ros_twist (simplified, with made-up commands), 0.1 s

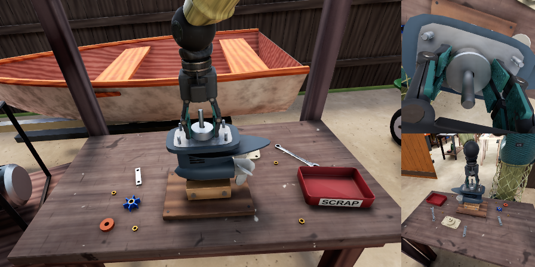R 698 -218 248, 0 0 -100, 21 -98 0, 56. Base. Camera 236 -331 553, 80 20 -56, 20 -98 -7

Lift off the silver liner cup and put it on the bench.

twist: {linear: {x: 0.004, y: -0.002, z: 0.080}, angular: {x: 0.00, y: 0.00, z: 0.00}}
gripper: {position: 0.046}
cmd_vel: {linear: {x: 0.000, y: 0.000}, angular: {z: 0.00}}
